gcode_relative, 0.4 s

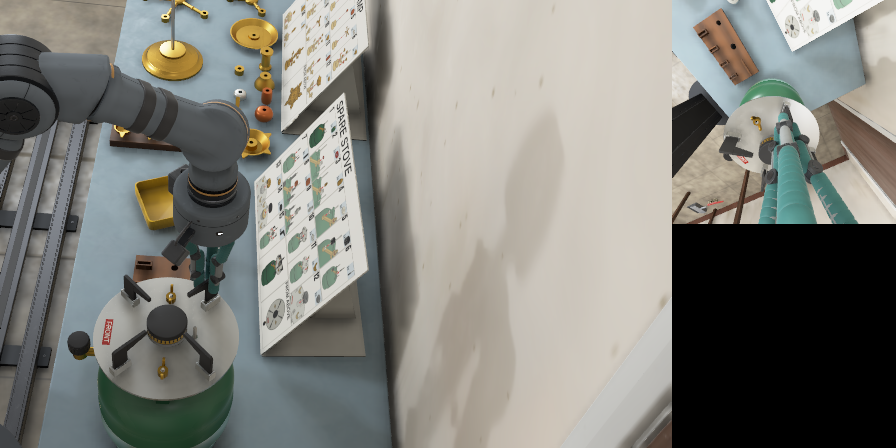R 558 1 322, 1 0 -100, 97 26 1, 10. Camera 568 -783 1391, 13 64 -76, 99 -3 15

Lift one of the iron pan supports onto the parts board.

G91 G1 X-18.3 Y35.5 Z57.9 A0.3 B0.1 C-3.6 S0.0
